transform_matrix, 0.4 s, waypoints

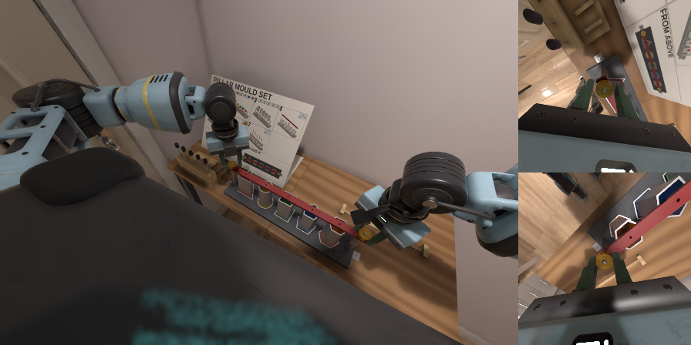R 379 -118 131, -1 0 -100, 56 83 0, 28. L 418 291 130, 0 0 -100, 68 -74 0, 38. Base. Head 28 51. Camera 123 35 552, 56 30 -77, 47 -88 0
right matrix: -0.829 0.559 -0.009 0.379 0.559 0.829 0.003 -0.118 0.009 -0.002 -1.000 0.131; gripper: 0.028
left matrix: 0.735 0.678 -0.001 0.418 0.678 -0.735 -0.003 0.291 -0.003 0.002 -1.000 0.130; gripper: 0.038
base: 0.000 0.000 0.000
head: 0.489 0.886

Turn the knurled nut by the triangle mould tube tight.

right matrix: -0.135 0.991 -0.003 0.379 0.991 0.135 0.007 -0.116 0.007 -0.002 -1.000 0.131; gripper: 0.016
left matrix: -0.062 0.998 0.003 0.418 0.998 0.062 -0.002 0.291 -0.003 0.002 -1.000 0.131
head: 0.487 0.886
